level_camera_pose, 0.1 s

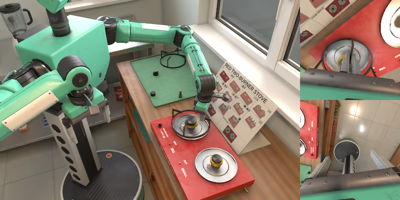R -215 573 549, 0 100 1, -73 0 -69, 110. L 204 893 897, 1 100 0, -44 0 -90, 5. Base. Camera 1055, -4 65 76, 100 6 0
R446643387500600501427500431110 L551723474501600500456500410005 B500500500

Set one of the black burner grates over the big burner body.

L551723474500600500456500410000
